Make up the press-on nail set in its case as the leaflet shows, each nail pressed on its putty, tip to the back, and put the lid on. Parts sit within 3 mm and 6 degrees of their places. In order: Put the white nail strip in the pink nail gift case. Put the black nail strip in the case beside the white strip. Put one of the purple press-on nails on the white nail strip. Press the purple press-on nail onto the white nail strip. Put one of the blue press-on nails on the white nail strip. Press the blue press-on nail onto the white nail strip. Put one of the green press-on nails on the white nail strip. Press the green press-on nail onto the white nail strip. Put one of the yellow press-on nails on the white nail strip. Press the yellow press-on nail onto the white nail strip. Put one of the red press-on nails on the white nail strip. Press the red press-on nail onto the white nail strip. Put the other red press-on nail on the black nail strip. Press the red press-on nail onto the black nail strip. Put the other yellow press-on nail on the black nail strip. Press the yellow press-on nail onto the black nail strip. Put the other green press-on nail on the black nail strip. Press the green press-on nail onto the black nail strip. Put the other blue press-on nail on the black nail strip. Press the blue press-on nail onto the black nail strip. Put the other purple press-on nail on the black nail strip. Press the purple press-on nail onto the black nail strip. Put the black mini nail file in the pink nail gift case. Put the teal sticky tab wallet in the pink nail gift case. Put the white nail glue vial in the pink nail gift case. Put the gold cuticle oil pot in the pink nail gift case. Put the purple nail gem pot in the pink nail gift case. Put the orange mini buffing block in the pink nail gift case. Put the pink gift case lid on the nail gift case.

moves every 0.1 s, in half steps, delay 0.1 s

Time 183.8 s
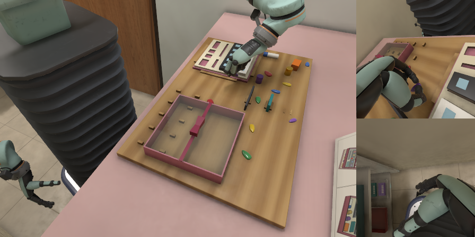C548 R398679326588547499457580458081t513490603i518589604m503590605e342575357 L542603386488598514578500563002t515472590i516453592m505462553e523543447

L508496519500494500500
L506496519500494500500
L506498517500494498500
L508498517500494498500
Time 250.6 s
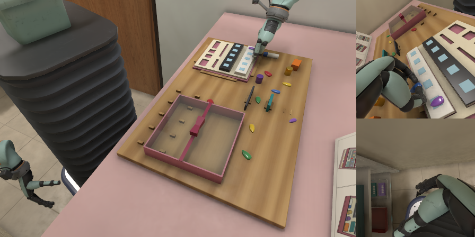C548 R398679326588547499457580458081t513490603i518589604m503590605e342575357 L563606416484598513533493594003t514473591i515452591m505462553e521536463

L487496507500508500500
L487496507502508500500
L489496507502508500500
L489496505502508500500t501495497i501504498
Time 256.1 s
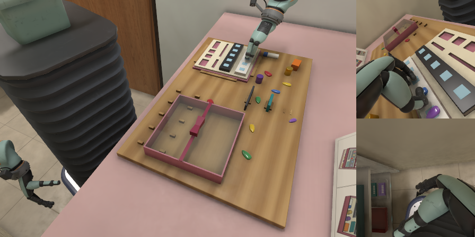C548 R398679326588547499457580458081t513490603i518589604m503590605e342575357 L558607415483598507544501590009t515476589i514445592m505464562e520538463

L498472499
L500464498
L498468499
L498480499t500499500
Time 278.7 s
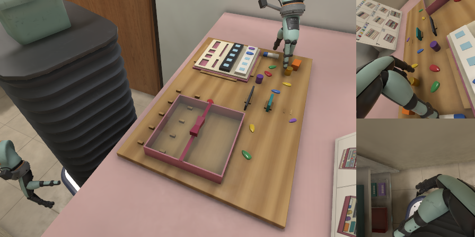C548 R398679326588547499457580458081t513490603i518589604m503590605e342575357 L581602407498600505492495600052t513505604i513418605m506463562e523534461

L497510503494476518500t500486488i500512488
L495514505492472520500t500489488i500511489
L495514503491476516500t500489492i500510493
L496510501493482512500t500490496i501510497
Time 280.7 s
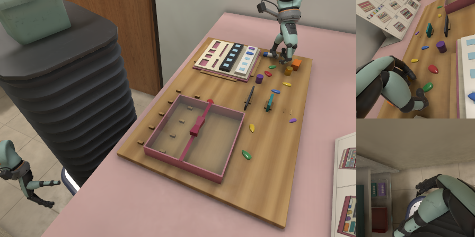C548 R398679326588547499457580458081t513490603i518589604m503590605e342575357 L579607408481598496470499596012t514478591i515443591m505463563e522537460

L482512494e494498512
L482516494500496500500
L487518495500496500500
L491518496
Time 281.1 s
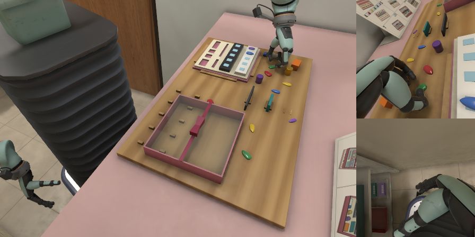C548 R398679326588547499457580458081t513490603i518589604m503590605e342575357 L576611406481598495467499594012t514478591i515443591m505463563e521538461

L495516497
L498510499
L500506500
hold
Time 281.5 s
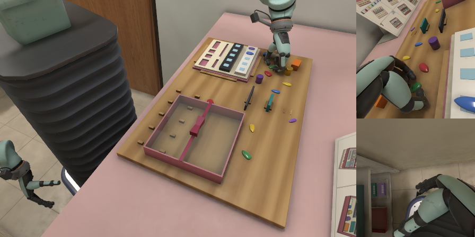C548 R398679326588547499457580458081t513490603i518589604m503590605e342575357 L576614406481598495467499594011t515477590i515443591m505463563e520540460

hold
Lt499501501
Li499500501
Lt500498501i500502501
Lt500495501i500504501
Lt500495500i501504500
Li501505500
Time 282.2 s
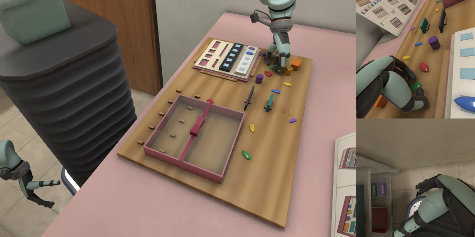C548 R398679326588547499457580458081t513490603i518589604m503590605e342575357 L576614406482598495467499594008t515475590i515446591m505463563e520540460

Li501505500
hold
Lt500499501i500504501
Lt500499499i500502499m500500499
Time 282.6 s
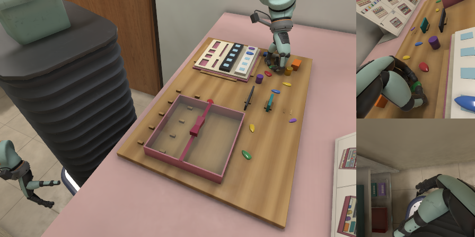C548 R398679326588547499457580458081t513490603i518589604m503590605e342575357 L576613406482598495467499594004t515473590i515450592m505463563e520540460

Lt500495497i501506497m500500497
Lt501491495i502509494
Lm500500497
Lt500489496i501510496m500500497
hold
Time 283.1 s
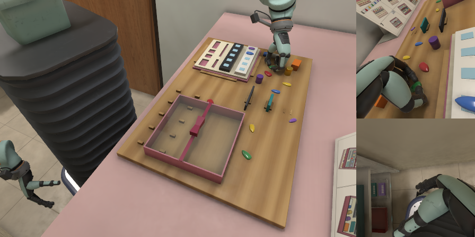C548 R398679326588547499457580458081t513490603i518589604m503590605e342575357 L576614406482598495467499594004t515473590i517451591m505463559e520540460

Lt501490496i501510495m500500497
hold
hold
Lm500500498
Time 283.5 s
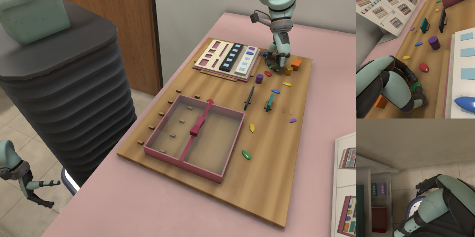C548 R398679326588547499457580458081t513490603i518589604m503590605e342575357 L576614406482598495467499594004t515473590i515451591m505463556e520540460

hold
hold
L498500500m500499498
L498498500
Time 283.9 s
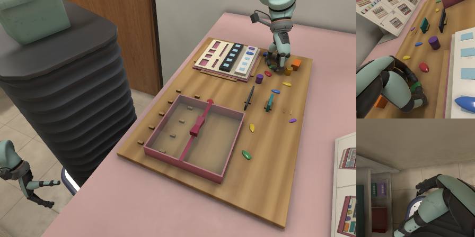C548 R398679326588547499457580458081t513490603i518589604m503590605e342575357 L576614406482598495467499594004t515473590i515451591m505463553e520540460

L498496500
L498494500
L498492499
L498492499
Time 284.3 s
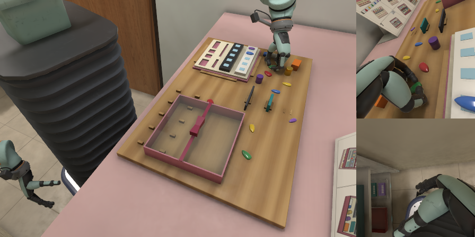C548 R398679326588547499457580458081t513490603i518589604m503590605e342575357 L576613406481598495467499594004t515474590i515451591m505462553e520540461

Lt500491496i501508496
Lt500494497i501505497
L500496500t500495498i501504498
hold
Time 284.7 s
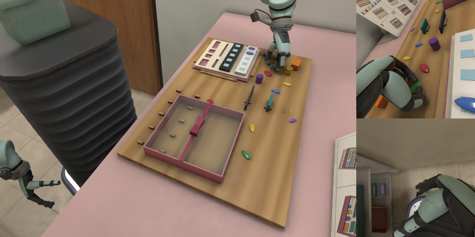C548 R398679326588547499457580458081t513490603i518589604m503590605e342575357 L576613406481598495467499594004t515474590i515451591m505462553e520540461

hold
hold
L498496499500502500500
hold
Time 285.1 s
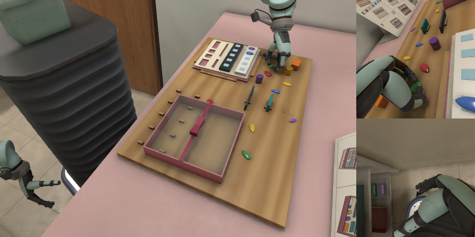C548 R398679326588547499457580458081t513490603i518589604m503590605e342575357 L576613406481598495468499595004t515473591i516451591m505462553e520540460

L498496499500502500500
L496496501500504500500
L496496501500506500500
hold
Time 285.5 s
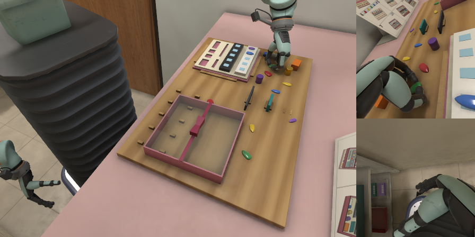C548 R398679326588547499457580458081t513490603i518589604m503590605e342575357 L576613406481598495471499596004t515473591i516451591m505462553e520540460

L498494499500504500500
L498496499500504500500
L498496499500504498500
L496496501500504498500
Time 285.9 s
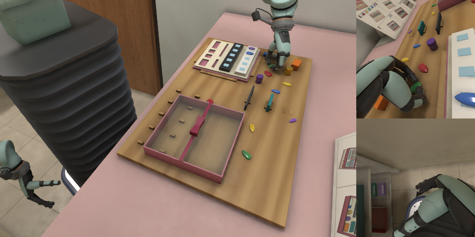C548 R398679326588547499457580458081t513490603i518589604m503590605e342575357 L576613406481598496473499596004t515473591i516451591m505462553e521540459

L496496501500504500500
L496496501500504500500
L498496499502504500500
L498496499502504500500
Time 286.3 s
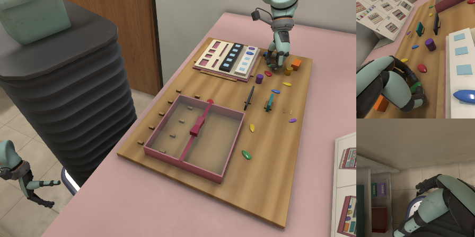C548 R398679326588547499457580458081t513490603i518589604m503590605e342575357 L576613407481598497476499597004t515473591i516451591m505462553e521540459

L496496499500506500500
hold
L498496500500504500500
L498496500500504500500
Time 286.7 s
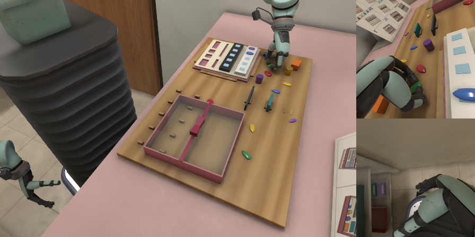C548 R398679326588547499457580458081t513490603i518589604m503590605e342575357 L575613407481598497480499598004t515473591i516451591m505462553e521540458

L496496501500504500500
L496494501500504500500
L498494500500504500500
L498496499500506500500
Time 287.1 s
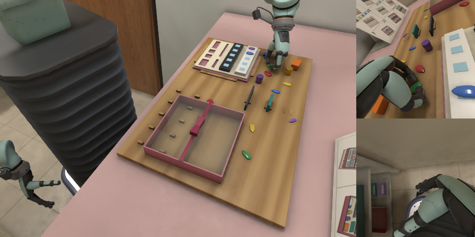C548 R398679326588547499457580458081t513490603i518589604m503590605e342575357 L575612407481598498483499598004t515473591i516451591m505462553e521540458

hold
L498496499502504500500
L496496501502504500500
L496496501500504500500
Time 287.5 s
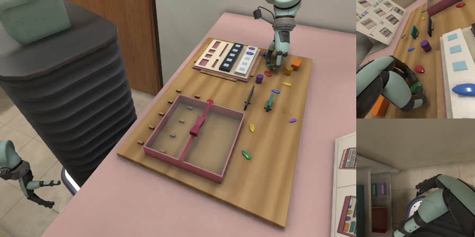C548 R398679326588547499457580458081t513490603i518589604m503590605e342575357 L575612407481598499486498599004t515473591i516451591m505462553e521540457

L496496501500504500500
L498496499500506500500
L498496499
L498496499500504500500
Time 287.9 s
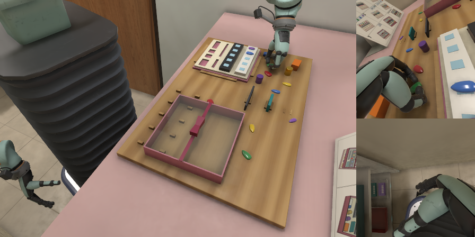C548 R398679326588547499457580458081t513490603i518589604m503590605e342575357 L574612407481598499490499599004t515473591i516451591m505462553e522541456

L496494501500504500500
L496494501500504500500
L496496501500506498500
hold
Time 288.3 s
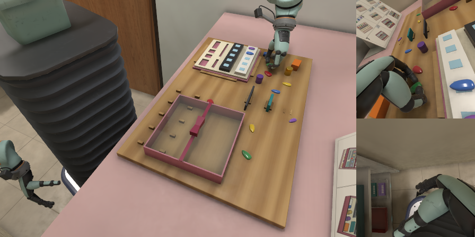C548 R398679326588547499457580458081t513490603i518589604m503590605e342575357 L574612407481598500493499600004t515473591i516451591m505462553e522541456

L498496499500504500500
L498496499500504500500
L496496499500506500500
hold
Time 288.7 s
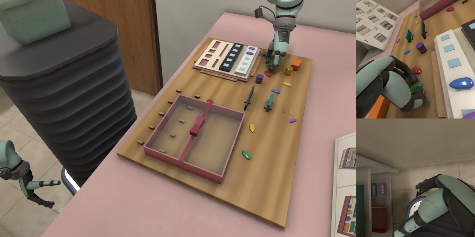C548 R398679326588547499457580458081t513490603i518589604m503590605e342575357 L574612407481598500497499600004t515473591i516451591m505462553e522541455

L498494500502504500500
L498494500502506500500
L496496501500506500500
L496496499500504500500
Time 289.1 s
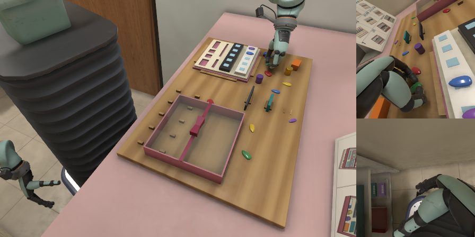C548 R398679326588547499457580458081t513490603i518589604m503590605e342575357 L574612407481598501500499600004t515473591i516451591m505462553e523541454

L496494499500504500500
L496494501500504500500
L496494501500504500500
L496494499500506500500
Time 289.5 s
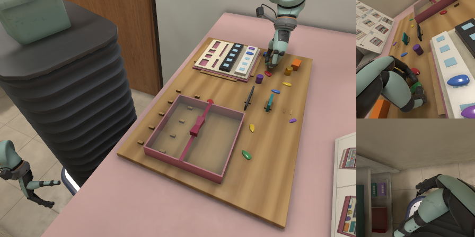C548 R398679326588547499457580458081t513490603i518589604m503590605e342575357 L573611408481598502503499600004t515473591i516451591m505462553e523541454

L496494499500506500500
L498494499
hold
hold
hold
